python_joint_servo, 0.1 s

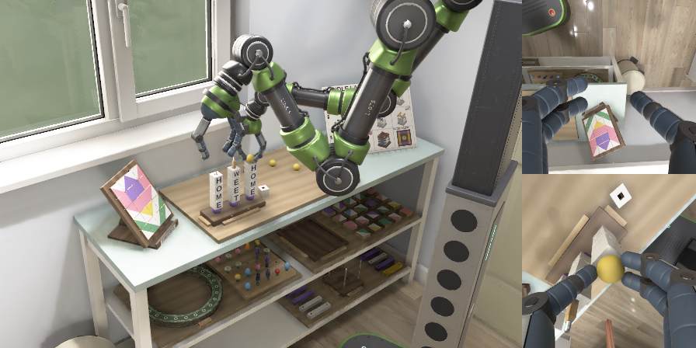R joints -20 21 71 5 -57 170, 612 -25 212, -7 -4 -100, -88 -47 9, 23, tips 0 -20 145, 12 20 146, -12 20 146. L joints 30 9 140 -25 -110 -159, 386 450 498, 6 4 -100, 39 92 6, 43, tips 0 30 146, 12 -30 146, -12 -29 146. Torso joints 824. Base. Camera -297 1341 1075, 46 -74 -49, -84 -55 3
right.servo_j([-0.341, 0.367, 1.234, 0.095, -0.994, 2.967])
right.gripper.move(0.023)
right.move_thumb(0.000, -0.020, 0.145)
right.move_index(0.012, 0.020, 0.146)
right.move_middle(-0.012, 0.020, 0.146)
left.servo_j([0.528, 0.161, 2.447, -0.428, -1.912, -2.777])
left.gripper.move(0.043)
left.move_thumb(0.000, 0.030, 0.146)
left.move_index(0.012, -0.030, 0.146)
left.move_middle(-0.012, -0.029, 0.146)
torso.move(0.824)
base.move(0.000, 0.000, 0.000)

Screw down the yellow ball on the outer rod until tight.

right.servo_j([-0.314, 0.383, 1.209, 0.285, -1.051, 2.625])
right.gripper.move(0.029)
right.move_thumb(0.000, -0.022, 0.145)
right.move_index(0.012, 0.024, 0.146)
right.move_middle(-0.012, 0.023, 0.146)
left.move_index(0.012, -0.029, 0.146)
left.move_middle(-0.012, -0.028, 0.146)
